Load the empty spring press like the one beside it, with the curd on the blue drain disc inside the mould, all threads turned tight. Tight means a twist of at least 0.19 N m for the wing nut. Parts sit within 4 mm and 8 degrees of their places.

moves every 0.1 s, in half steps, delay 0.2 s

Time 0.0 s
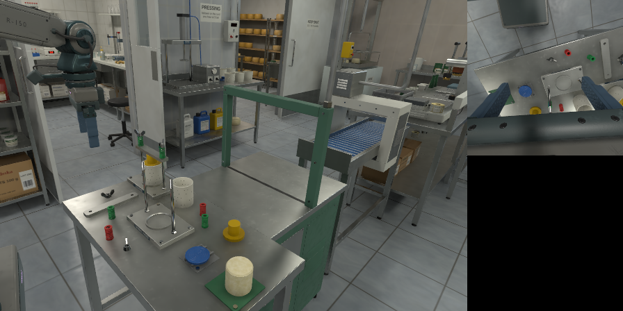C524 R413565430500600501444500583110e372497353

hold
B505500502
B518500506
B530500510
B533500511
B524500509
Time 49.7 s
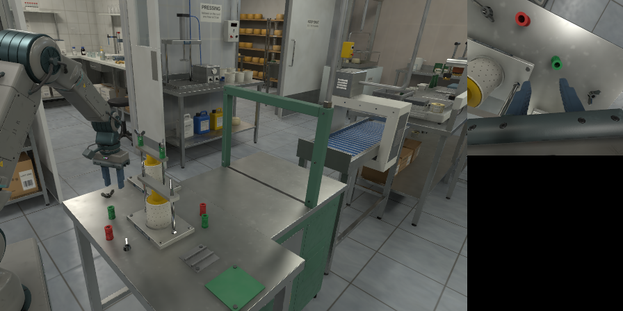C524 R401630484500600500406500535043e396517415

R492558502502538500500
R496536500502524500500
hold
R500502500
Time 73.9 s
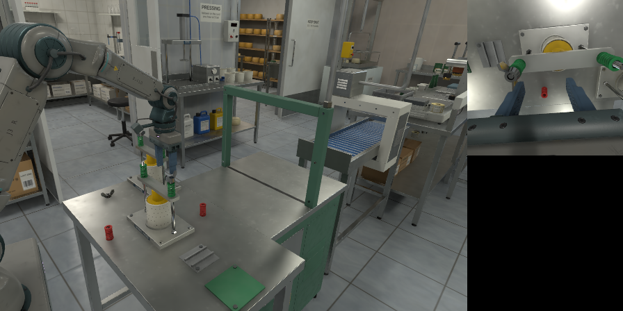C524 R453604471500600501429499571062e410512403

R494500444
R466498458
R448498480
R448500510
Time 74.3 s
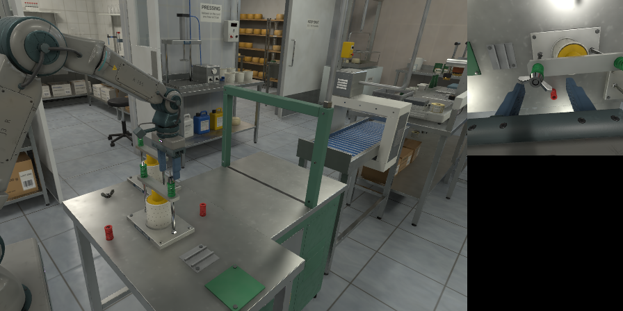C524 R454605463500600501429499571063e409509398

R460502538
R484502552
R508500556
R534500540
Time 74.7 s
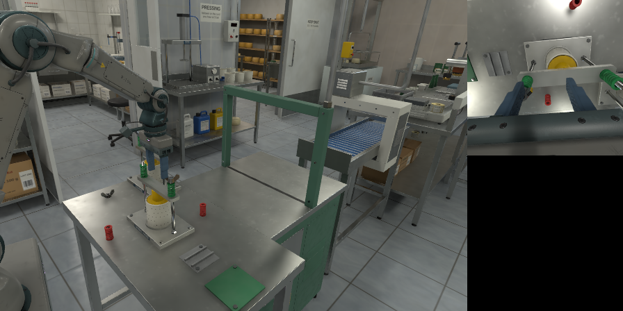C524 R445605466501600501429500571063e405508396

R552500518
R554500488
R542500460
R516500448
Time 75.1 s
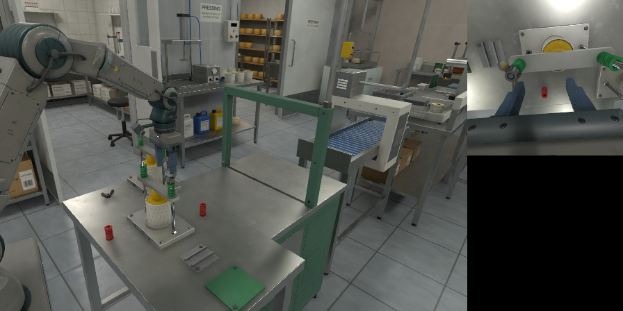C524 R452605472500600501429500571063e409512403

R490500444
R464500460
R448500482
R448500512
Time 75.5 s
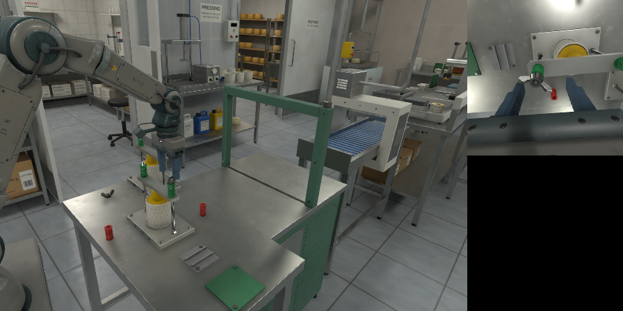C524 R454605462500600501429499571063e409509398

R460500538
R486500552
R512500556
R536502540
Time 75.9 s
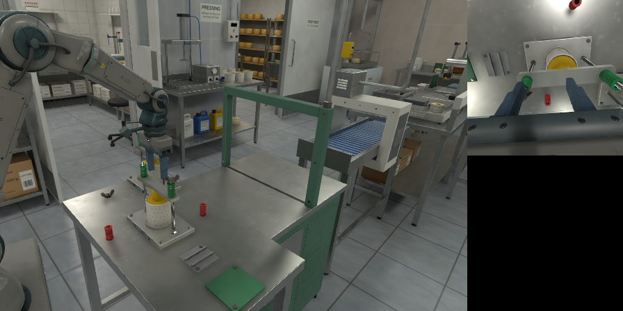C524 R445605466501600501429500571063e405508396

R552502514
R552500486
R540500462
R516500448
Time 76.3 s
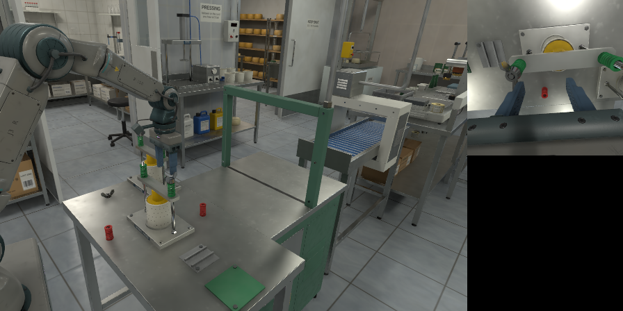C524 R452605472500600501429500571063e409512403

R490500444
R464498458
R446498484
R448500514
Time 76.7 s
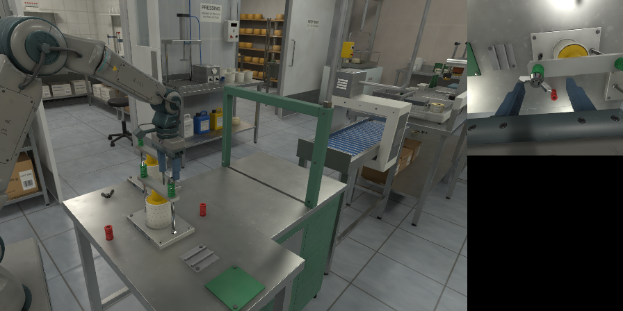C524 R454605462500600501429499571063e409509398

R462500538
R486500552
R512502554
R536502540
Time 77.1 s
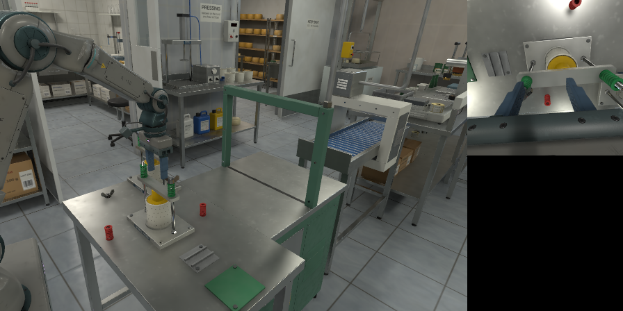C524 R445605467501600501429500571063e405509398

R554502516
R558500487
R548500462
R524498454
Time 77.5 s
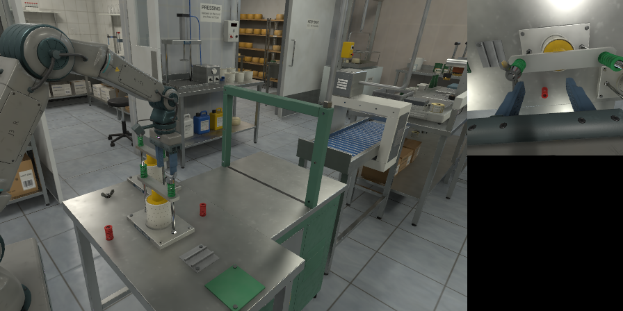C524 R453605472500600501429500571063e409512403

R494500460
R482498474
hold
hold
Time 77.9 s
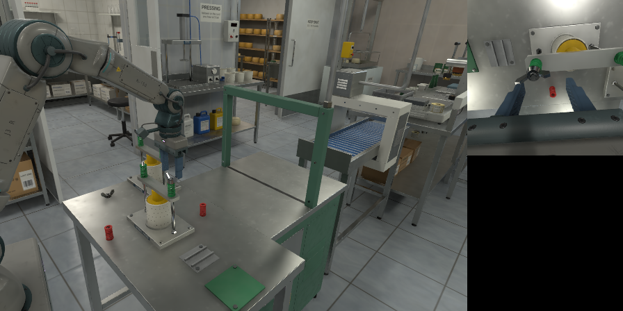C524 R456605466501600502429499570062e410510399

hold
R500500496
R510494504
R508472508
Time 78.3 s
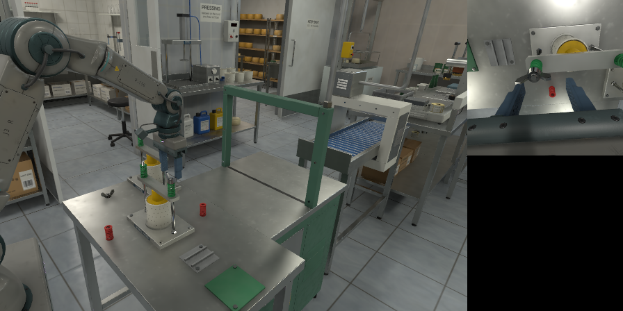C524 R456605466501600502428499569063e410510398

R496452512498500500503
R468454524500490500500
R442472539500478500500
R422496555498470500500
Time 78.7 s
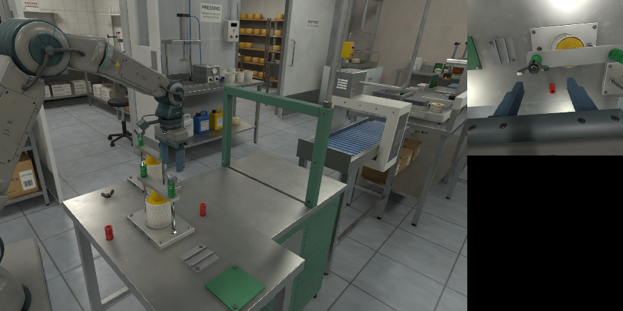C524 R456598467501600501428500569066e410510399

R405510567498466500500
R401514571500464500500
R401514571502462500500
R401514569500462500500
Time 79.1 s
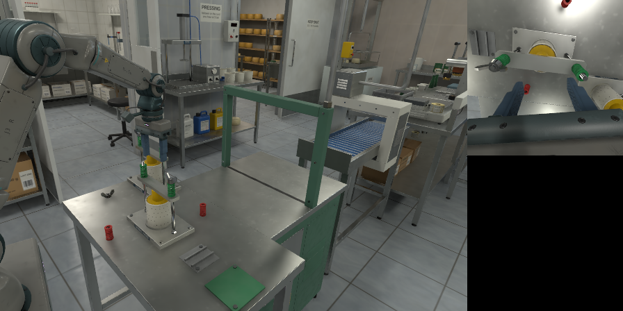C524 R438598480501600500414500551066e406511402

R399514569500462500500
R399514569500464500500
R401514569500464500500
R401514571500462502500
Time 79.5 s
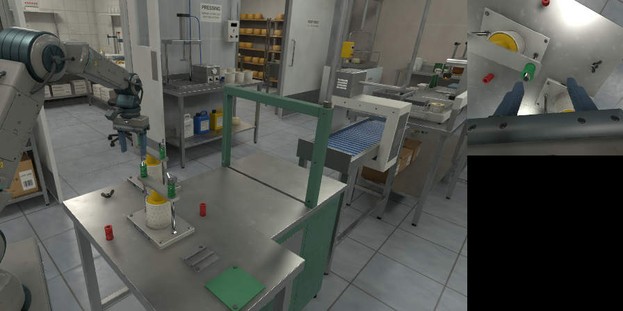C524 R416601495501600500403501524066e401515411

R403518571502462502500
R405530567502460500500
R409546561500458500500
R426572551500454500500
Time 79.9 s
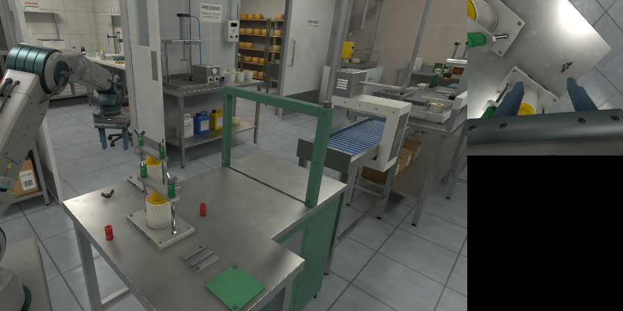C524 R394604510500600501400500496066e396523423

R448594540502454500500
R472610522502456500500
R488618510500460500500
R496616502500464502500
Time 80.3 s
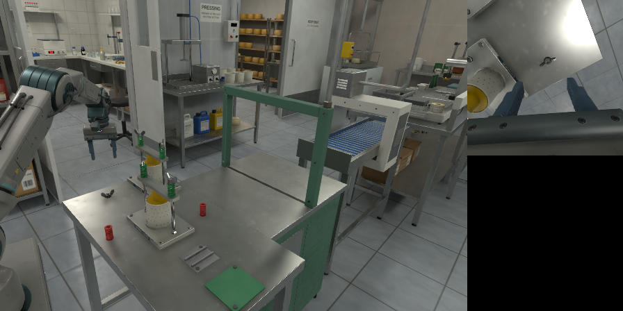C524 R380621521501600501407501463066e390537435

R500606500502468502500
R502580498502474500500
R500556498500482500500
R500528500
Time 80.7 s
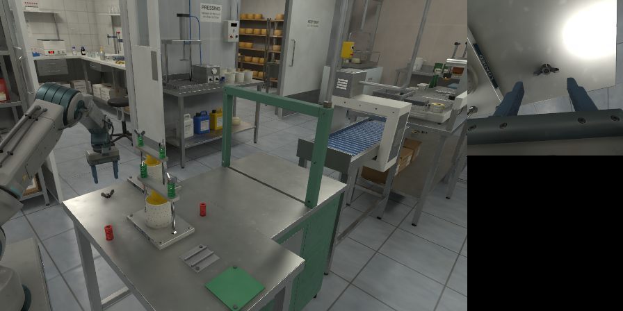C524 R379646521500600501420500440066e392548442

hold
hold
hold
R498514500
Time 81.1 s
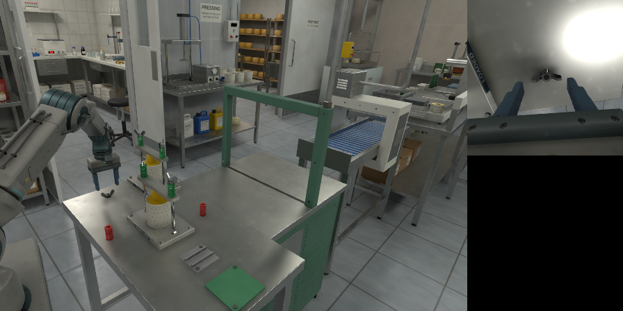C524 R379651521500600501424500435066e393552444

R496526498502498500500
R496528498
R498524500
R500520500
